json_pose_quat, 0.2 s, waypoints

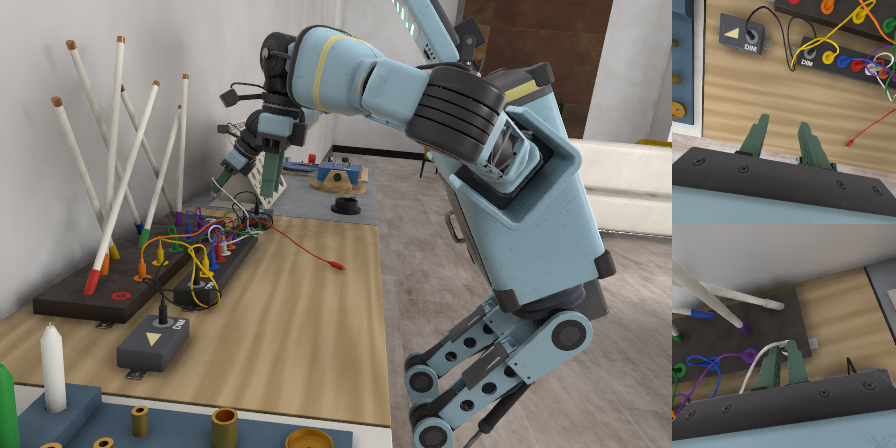R 708 -131 124, 57 -1 -82, 0 -100 0, 11. L 475 348 245, 9 1 -100, 1 -100 -1, 41. Base. Camera 327 1158 421, 4 -96 -27, -99 -6 9
{"right": {"position": [0.708, -0.131, 0.124], "rotation": [0.003, 0.954, -0.002, 0.298], "gripper": 0.011}, "left": {"position": [0.475, 0.348, 0.245], "rotation": [0.004, -0.999, -0.002, -0.046], "gripper": 0.041}, "base": [0.000, 0.000, 0.000]}

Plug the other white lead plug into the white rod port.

{"right": {"position": [0.714, -0.130, 0.091], "rotation": [0.002, 0.954, -0.002, 0.299], "gripper": 0.000}}
